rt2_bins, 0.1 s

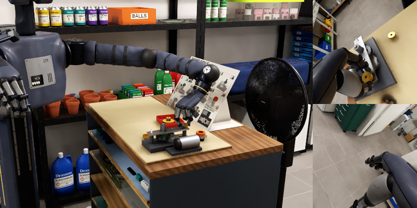R 454 -353 306, 0 0 -100, 100 0 0, 96, tips 15 -12 123, 21 106 124, 4 106 125, -13 107 122, -28 104 102. L 586 307 94, 1 0 -100, 45 89 0, 17, tips 16 -30 124, 24 -63 125, 6 -62 125, -10 -43 56, -22 -42 51. Base. Camera 1283 -883 590, -55 78 -29, 82 58 0

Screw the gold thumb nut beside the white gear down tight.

0 128 128 128 128 128 128 0 128 128 128 128 128 128 128 128 128 128 128 128 128 128 128 128 128 128 128 128 110 248 128 128 128 128 128 128 128 128 128 128 128 128 128 128 128 128 128 128
